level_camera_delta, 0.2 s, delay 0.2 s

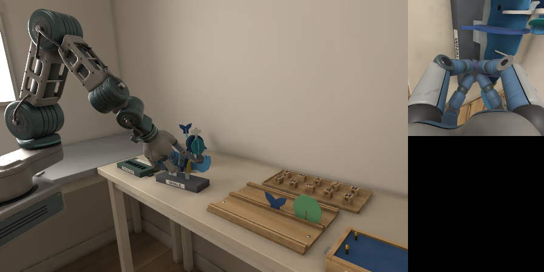R -114 305 841, 37 80 48, 89 -45 6, 13, tips 0 -17 157, 16 0 157, 0 15 157, -18 0 156. Base. Camera 383, -1 24 97, 100 6 0

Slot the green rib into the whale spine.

R495495494500500500515t500492500i507500500m500508500r493500501 B500500500
